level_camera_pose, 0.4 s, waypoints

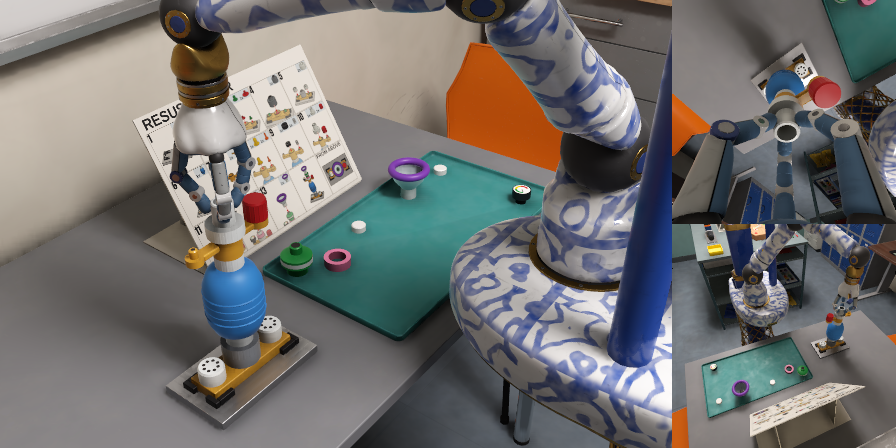R -169 536 867, 0 100 0, 98 0 -22, 24, tips 0 -18 146, 20 11 146, -17 11 146. Base. Camera 833, -2 55 83, 100 3 0
R458634467500600500598500478024t500500500i500500500m500500500 B500500500

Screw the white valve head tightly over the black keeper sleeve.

R458635467500600500597500478030t500497500i502501500m497501500
